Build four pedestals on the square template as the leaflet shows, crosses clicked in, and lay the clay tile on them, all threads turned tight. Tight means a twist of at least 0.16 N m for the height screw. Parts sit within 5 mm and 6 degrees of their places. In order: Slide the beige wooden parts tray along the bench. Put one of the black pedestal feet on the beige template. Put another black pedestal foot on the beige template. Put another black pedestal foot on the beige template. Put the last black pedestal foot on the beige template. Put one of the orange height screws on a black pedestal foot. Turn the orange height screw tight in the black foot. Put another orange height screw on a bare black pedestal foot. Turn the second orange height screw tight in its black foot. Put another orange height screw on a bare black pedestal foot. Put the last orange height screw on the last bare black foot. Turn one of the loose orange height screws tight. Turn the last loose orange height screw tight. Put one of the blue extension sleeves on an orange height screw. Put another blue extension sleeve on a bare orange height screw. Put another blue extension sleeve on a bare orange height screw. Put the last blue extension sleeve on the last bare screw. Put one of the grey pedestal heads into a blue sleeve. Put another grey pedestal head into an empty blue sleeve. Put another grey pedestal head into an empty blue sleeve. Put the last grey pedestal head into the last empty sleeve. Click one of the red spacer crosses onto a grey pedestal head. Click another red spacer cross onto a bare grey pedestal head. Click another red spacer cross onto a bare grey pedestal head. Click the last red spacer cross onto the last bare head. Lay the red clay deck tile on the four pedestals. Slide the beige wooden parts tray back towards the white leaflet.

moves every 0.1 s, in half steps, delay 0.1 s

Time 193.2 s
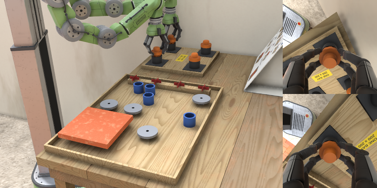C527 R512656675500600499594500535041t519472646i518529646m482529646r482471646e450622639 L534656722500600500583500555042t519529646i518471646m482471646r482529646e458606716

Rt500499500i500501500m500501500r500499500 L499498498500500500500t500501500i500499500m500499500r500501500
Rt500498500i500502500m500502500r500498500 Lt500502500i500498500m500498500r500502500
Rt500498500i500502500m500502500r500498500 Lt500502500i500498500m500498500r500502500
Rt500494500i500505500m500505500r500495500 Lt500506500i500495500m500494500r500505500
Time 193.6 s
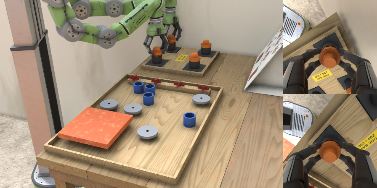C527 R512656675500600499594500534046t519470646i518531647m482531646r482469646e450622639 L534656722500600500583500555046t519531646i518469646m482469647r482531646e458605716

Ri500505500 Li500494500m500494500
Lt499504500i500496500
Ri500502500 Lm500498500
R497500499500492500500t499499500 L497498499500490500500
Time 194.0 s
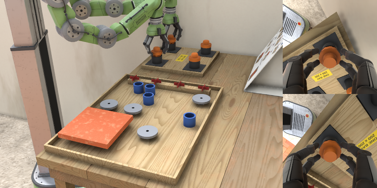C527 R512656675500600499594500535056t519464646i518536647m482536646r482465646e450622639 L534656722500600500583500555056t519536646i518464646m482464647r482535646e458605716

R497500499500458500500e501500502 L496498497500454500500e498488501
R497500499500426500500 L498498496500416500500
R497498499502410499500 L498498496500398500500
R496500497500406500500 L499500498500394500500
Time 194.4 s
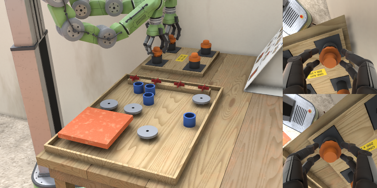C527 R512656675500600499581500559057t518464646i518537647m482536646r482464646e450621639 L534656722500600500563500578057t518536646i518463646m482464647r482536646e458604716

R498498496500406500500 L499500498500394500500
R499498498500406500500 L497498499500394500500
R499498498500406500500 L497498499500394500500
R497500499500406500500 L499498498500394500500
